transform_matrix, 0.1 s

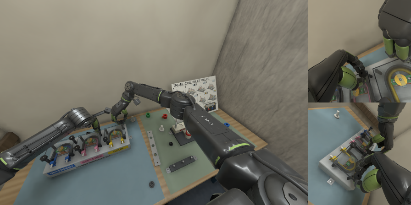R 579 -7 977, 0 -1 -100, -17 99 -1, 17, tips 15 30 124, 23 62 125, 6 61 125, -10 43 56, -22 41 51. L 580 134 966, 0 0 -100, -98 -18 0, 16, tips 14 -29 124, 25 -60 126, 7 -60 125, -10 -43 56, -22 -42 51. Base. Camera 106 -32 1454, 73 -30 -61, -37 -93 0
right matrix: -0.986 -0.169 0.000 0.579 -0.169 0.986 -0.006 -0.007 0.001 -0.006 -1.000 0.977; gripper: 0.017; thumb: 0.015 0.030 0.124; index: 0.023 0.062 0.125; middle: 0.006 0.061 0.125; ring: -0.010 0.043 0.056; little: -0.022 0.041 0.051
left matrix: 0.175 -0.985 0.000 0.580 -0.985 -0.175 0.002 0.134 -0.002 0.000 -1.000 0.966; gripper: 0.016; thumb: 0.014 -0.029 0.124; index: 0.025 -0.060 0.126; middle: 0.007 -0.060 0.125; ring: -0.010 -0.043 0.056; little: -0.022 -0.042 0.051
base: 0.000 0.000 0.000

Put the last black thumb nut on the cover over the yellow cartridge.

right matrix: -0.986 -0.169 -0.001 0.577 -0.169 0.986 -0.007 -0.006 0.002 -0.007 -1.000 0.975; gripper: 0.002; thumb: 0.014 0.039 0.122; index: 0.022 0.057 0.124; middle: 0.006 0.055 0.123; ring: -0.010 0.044 0.055; little: -0.021 0.041 0.051
left matrix: 0.175 -0.985 0.000 0.580 -0.985 -0.175 0.004 0.134 -0.004 -0.001 -1.000 0.966; gripper: 0.001; thumb: 0.017 -0.041 0.121; index: 0.022 -0.050 0.123; middle: 0.006 -0.059 0.125; ring: -0.010 -0.044 0.056; little: -0.021 -0.041 0.051
